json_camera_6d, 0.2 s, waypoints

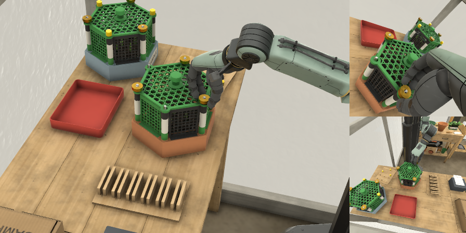R 79 -52 1339, -3 73 68, -57 -57 59, 32, tips 20 31 148, 31 82 150, 8 82 149, -13 51 67. Camera 1038, 3 -75 -67
{"arm": {"position": [0.079, -0.052, 1.339], "rotation": [-0.818, 0.372, -0.439, -0.574, -0.567, 0.590], "gripper": 0.032, "thumb": [0.020, 0.031, 0.148], "index": [0.031, 0.082, 0.150], "middle": [0.008, 0.082, 0.149], "ring": [-0.013, 0.051, 0.067]}}

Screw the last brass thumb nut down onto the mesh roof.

{"arm": {"position": [0.079, -0.052, 1.339], "rotation": [-0.642, 0.496, -0.585, -0.766, -0.458, 0.452], "gripper": 0.033, "thumb": [0.020, 0.030, 0.148], "index": [0.031, 0.082, 0.150], "middle": [0.008, 0.083, 0.149], "ring": [-0.013, 0.049, 0.074]}}
